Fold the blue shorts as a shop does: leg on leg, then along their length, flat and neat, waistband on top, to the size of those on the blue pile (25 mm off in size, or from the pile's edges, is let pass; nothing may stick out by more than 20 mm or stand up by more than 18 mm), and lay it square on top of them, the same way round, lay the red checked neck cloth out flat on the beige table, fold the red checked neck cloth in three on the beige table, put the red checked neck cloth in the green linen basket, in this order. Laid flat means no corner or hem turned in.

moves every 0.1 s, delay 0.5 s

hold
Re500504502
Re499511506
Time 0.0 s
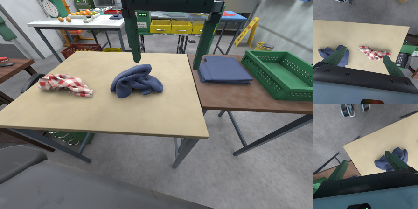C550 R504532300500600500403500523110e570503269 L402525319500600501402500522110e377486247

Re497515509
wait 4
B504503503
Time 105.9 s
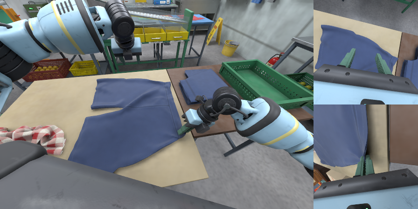C550 R525611297451587492585550514004e611577255 L462570372493587548599500516060e400531303

L456500498501499503500
L455501499501499503500
L455502500501499502500e478504480
L455502501502500502500e480502480
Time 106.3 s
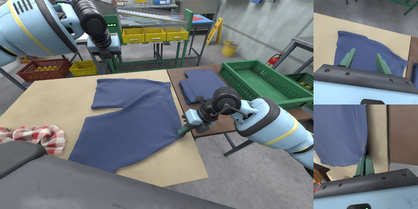C550 R525611297451587492585550514004e611577255 L441568371492587549599500516060e385532295

L455502502502500503500
L455504502501499503500
L455505502501499503500
L454506502
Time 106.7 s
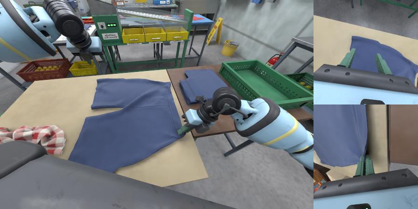C550 R525611297451587492585550514004e611577254 L422569370488585551598504517060e375535286

L454507502501499502500
L457507503502499502500
L473505502501500502500
hold
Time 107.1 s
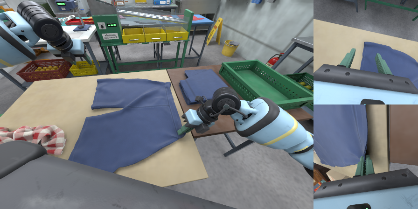C550 R525612297451587492585550514004e611578255 L403570371485584552598507518060e368537279

L500500500
hold
L502502501500500500465
L509510508501500499500
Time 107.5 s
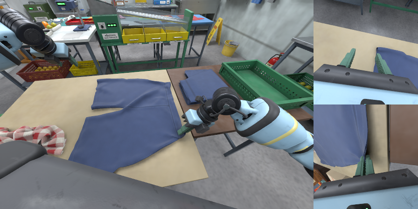C550 R525612297451587492586550514004e611578255 L384573372482582554598509519060e364540273

L516519516502500497500
L519525519501501497500e509501515
L519526519501501497500
L519525517502501497500
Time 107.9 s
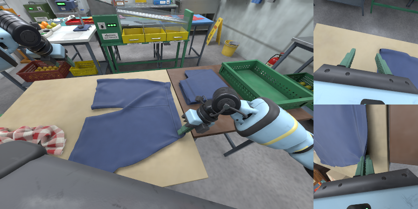C550 R525612297451587492586550514004e611578255 L383573372481582554598510518059e364540273

L519526515502501497500
L518527514502501497500
L518528513502501497500
L517528512501501498500
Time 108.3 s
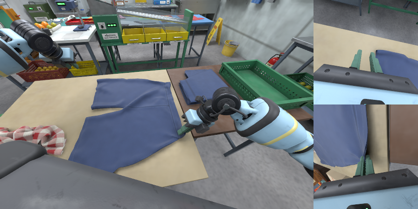C550 R525612297451587492586550514004e611577254 L390581378485582555598506518025e368541279

L516529511
L516530509
L515529508e513508512
L509518505e509503508
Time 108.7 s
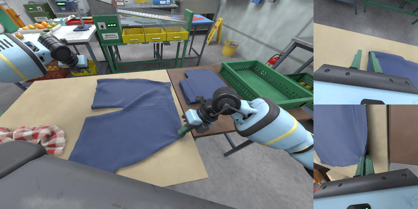C550 R525611297451587492586550514004e611577255 L398593385489581558599501517025e372544284

hold
hold
hold
hold
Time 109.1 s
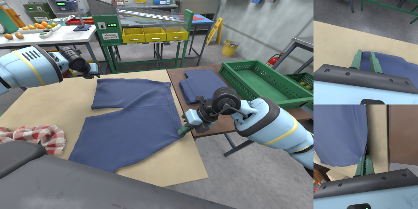C550 R525611297451587492586550514004e611578255 L405605389490581558599500516025e378548290

L500502500
L500504500
L500506500
L500506499
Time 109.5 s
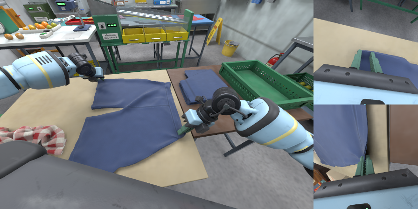C550 R525612297451587492586550514004e611578255 L406609390490581558599500516025e379549291

L500506499
L500506499
L500506500
L500505500
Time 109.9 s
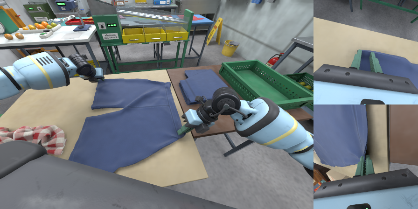C550 R525612297451587492586550514004e611578255 L406610390490581558599500516025e379549291

L500500500
hold
hold
R500499500
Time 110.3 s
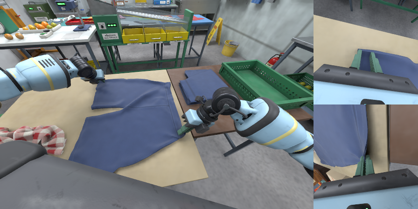C550 R525612297451587492586550514004e611578255 L406612390490581558599500516025e379550291

hold
hold
hold
L500501500
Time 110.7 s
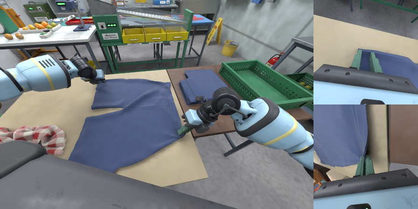C550 R525612297451587492586550514004e611578255 L406612390490581558599500516025e379550291

hold
L499501501
L499502501
L499502501
L498502502
L497502503
L497502503
L497502503
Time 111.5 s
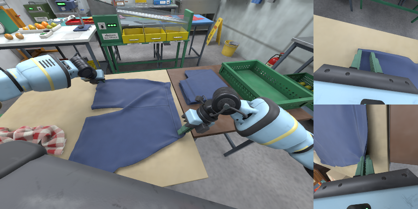C550 R525611297451587492586550514004e611577255 L406612390490581558599500516025e379550291

L497502503
L496502503
L496502504
L495502505
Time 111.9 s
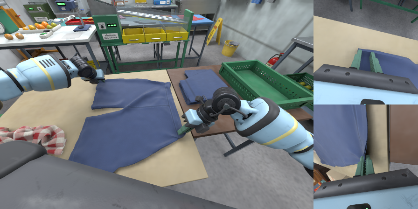C550 R525611297451587492585550514004e611577255 L405612391491581558599500516025e379550291

L495502505
L495502505
L495503506
hold
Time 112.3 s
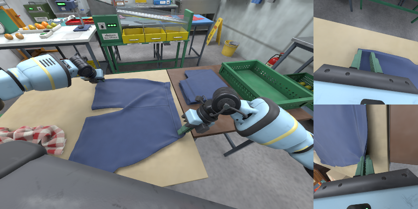C550 R525611297451587492585550514004e611577255 L404612392491581558599500516025e380551292

hold
hold
L499483498499499500535
L500464495498498499500
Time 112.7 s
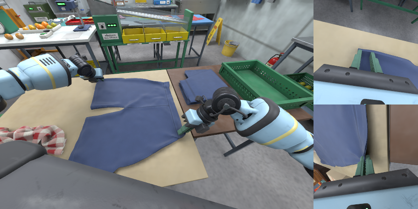C550 R525611297451587492586550514004e611577255 L403612394491581558599500516025e381551293

L503457489497494496500
L506464480494490493500
L508467472493487492500
L512469465492486492500
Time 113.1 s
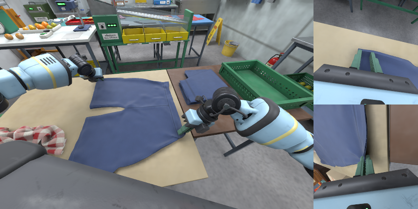C550 R525611297451587492586550514004e611578255 L402612395490581558599500516025e381550292

L515471458492487492500e488485488
L517474454492487492500
L517479451492487493500
L518484451492487493500
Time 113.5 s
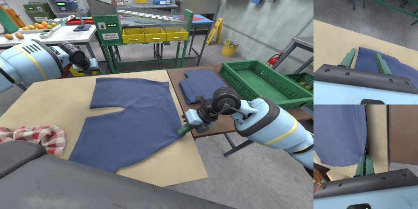C550 R525611297451587492585550514004e611577255 L404595388491585552596494527060e377544289

L519490452492486492500
L518495454492486493500
L517498456493486495500
L518500457493486496500
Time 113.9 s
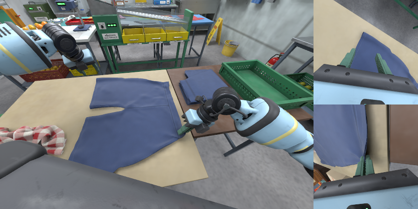C550 R525611297451587492585550514004e611577255 L410583370492591541588487546060e372539284

L518501457493486496500e497497495
L519502457493486496500e497496495
L519503456494486496500
L519505455493486497500
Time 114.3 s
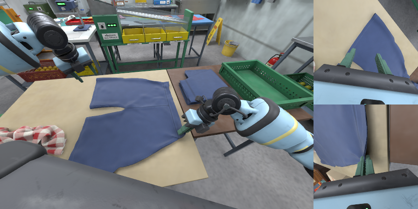C550 R525611297451587492585550514004e611577255 L418579350494595529576485563060e368539279

L520505456493486497500
L522507455493485497500
L522508455494486496500
L522509455494486496500
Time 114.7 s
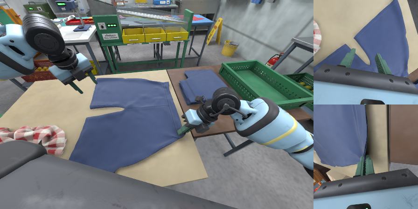C550 R525612297451587492586550514004e611578255 L426580332495598519561488579060e367538277

L523512454493486496500e504498504
L522513457493487497500
L514508473496492498500
L505503490498497499500
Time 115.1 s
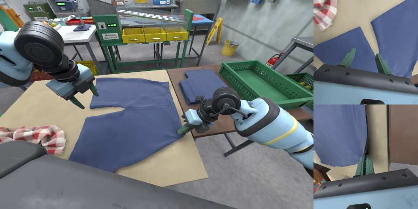C550 R525611297451587492586550514004e611577255 L434582313496599509542493590060e367538278

hold
hold
hold
R501500500 B500500501
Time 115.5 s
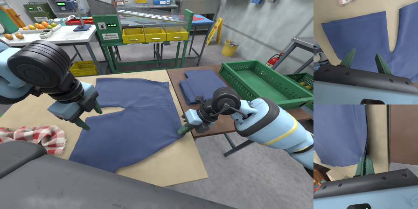C550 R525612297451587492586550514004e611578255 L443587294499600500524500597060e369538280

R502500500500501500500 B499500503
R504500500 B499499505
R505500500500502500500 B498499508
R506500500500502500500 B498499510
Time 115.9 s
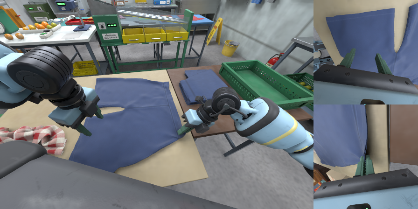C550 R525612297451587492586550514004e611578255 L444587293500600499523501597060e369538280

R507500500500502500500 B497498512
R509500500500503500500 B497498513
R510500500500503500500 B497498515
R511500500500503500500 B496498517
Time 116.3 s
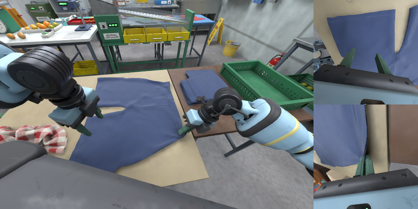C550 R526612297451587492586550513004e612577254 L444587294500600499523501597060e369538280

R511500500500504500500 B496497519
R512500499500504500500 B495497520
R514500499500504500500 B495497521
R514500499500504500500 B495497522
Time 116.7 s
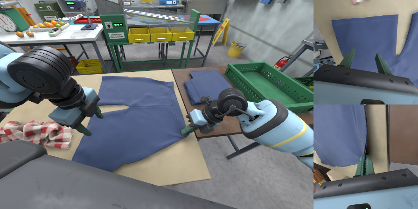C550 R530612297450587494586550509004e614577251 L444587294500600499523501597060e369538280

R514500498500505500500 B495497523
R515500498500505500500 B495497524
R515500498500505500500 B495497524
R515500498500504500500 B494497524
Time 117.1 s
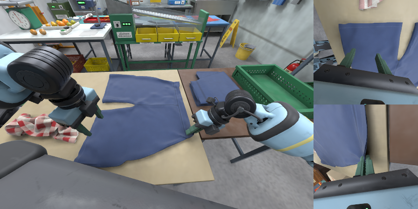C550 R535612297450587497586550504004e618577247 L444587294500600499523501597060e369538280

R515500498500504500500 B494497524
R515500497500505500500 B495497524
R514500497500505500500 B495497523
R513501498500504500500 B495497523
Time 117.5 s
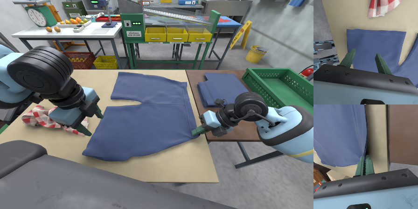C550 R541612296450587501587550498004e622576242 L444587294500600499523501597060e369538280

R513500497500504499500 B495497522
R513500496500504499500 B495497521
R512500497500504500500 B495497520
R511500497500504500500 B496498518
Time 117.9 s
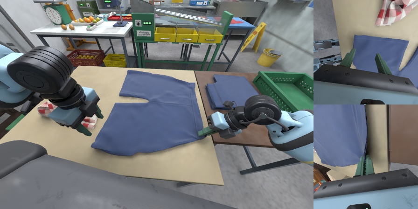C550 R548612295450586505586550492004e626574236 L444587294500600499523501597060e369538280

R510500497500503500500 B496498517
R509500498499503500500 B497498515
R507500498499503500500 B497498513
R507500498500502500500 B497498511
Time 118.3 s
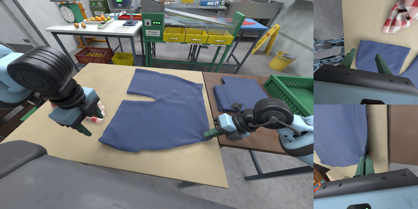C550 R553612293451587508586550487004e629573231 L444587294500600499523501597060e369538280

R506500498500502500500 B498499510
R504500498 B499499508
R502501499500501500500 B499499505
R502501500 B499500503
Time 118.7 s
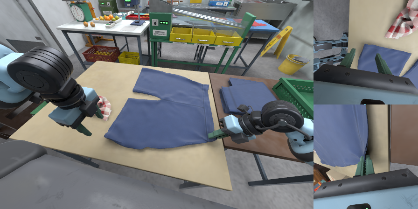C550 R557612292451587509585550483004e631572227 L444587294500600499523501597060e369538280

hold
hold
hold
R500500500
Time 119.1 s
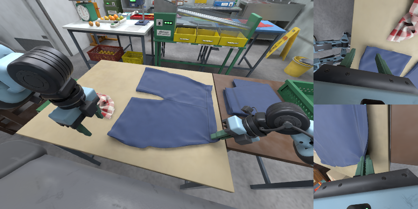C550 R559612291451587511585550481004e632571225 L444587294500600499523501597060e369538280

hold
hold
L505511503500500500486
L510522505
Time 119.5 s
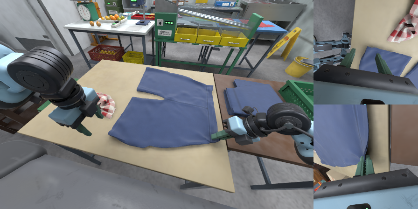C550 R559612291451587511585550481004e632571225 L444587294500600499523501597060e369538280

L512527505
L512526504501501500500
L510526502
L509527502
L508528501
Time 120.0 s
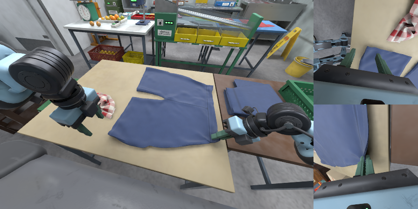C550 R559612292451587511585550481004e632571225 L445590294500600499523501597053e370540282

L507526500e507508507
L504516499
L501505500
hold
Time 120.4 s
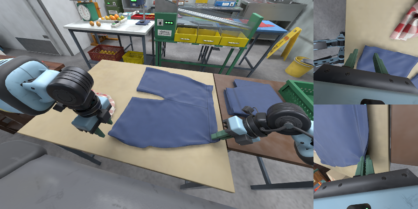C550 R559612291451587511585550481004e632571225 L450602296500600500524500597046e375544287

hold
hold
L500502500
L500505500
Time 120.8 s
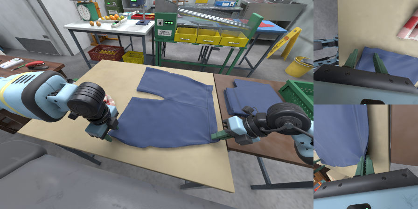C550 R559612291451587511585550481004e632571225 L452610296500600500524500597046e377547289

L500506500
L500506501
L500506500
L500506500
L500505500
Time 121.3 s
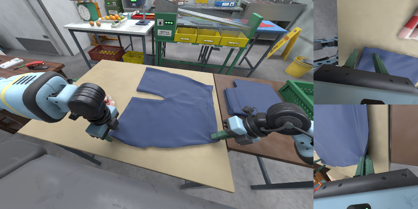C550 R559612291451587511585550481004e632571225 L452612296500600500524500597046e377547289

L500506500
L500500500
hold
hold
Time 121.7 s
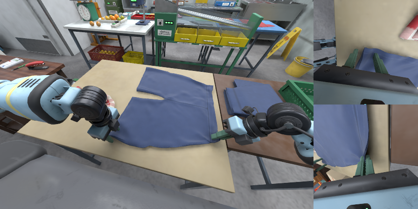C550 R559612291451587511585550481004e632571225 L452614296500600500524500597046e377548289

R500499500
hold
hold
L500500501500500499460
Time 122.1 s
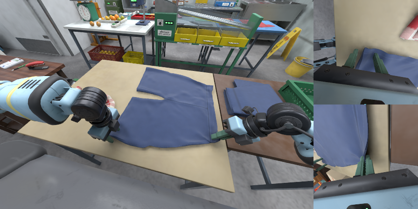C550 R559612291451587511585550481004e632571225 L452614296500600500524500597046e377549289

L501500502500500499460
L501501504500500500460
L501501505
L501501505
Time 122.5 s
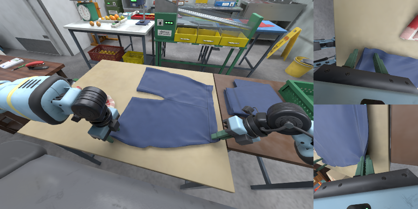C550 R559612292451587511585550481004e632571225 L452614296500600500524500597046e377549289

L501501506
L501502505
L501502503
hold
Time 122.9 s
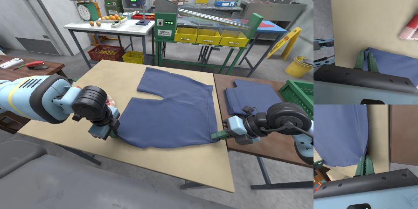C550 R559612292451587511585550481004e632571225 L453614298500600500524500597003e377549289

L500502501
hold
hold
hold
